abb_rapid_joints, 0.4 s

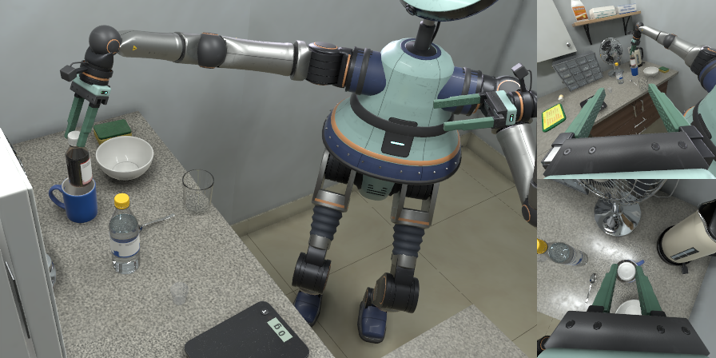R joints 106 73 -77 40 -105 84 -8, 448 -729 245, 41 -20 -89, -46 -89 -1, 31. L joints 56 24 -1 136 -85 87 8, 314 54 409, 23 -95 -22, -97 -22 -7, 80. Torso joints 274. Camera 1458 -169 1135, -75 -9 -66, -20 97 10
T_ROB_R: MoveAbsJ [105.7,73.0,-77.3,39.7,-104.6,84.1,-8.5], vmax, fine, tool0;
T_ROB_R: g_MoveTo 31.4;
T_ROB_L: MoveAbsJ [55.8,24.1,-1.0,135.9,-84.8,87.2,8.1], vmax, fine, tool0;
T_ROB_L: g_MoveTo 80.0;
Set_torso [273.6];

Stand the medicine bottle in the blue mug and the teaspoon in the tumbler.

T_ROB_R: MoveAbsJ [97.2,75.6,-77.5,41.2,-99.9,77.2,-8.2], vmax, fine, tool0;
T_ROB_R: g_MoveTo 0.0;
T_ROB_L: MoveAbsJ [55.7,24.1,-0.9,136.0,-84.8,87.2,8.1], vmax, fine, tool0;
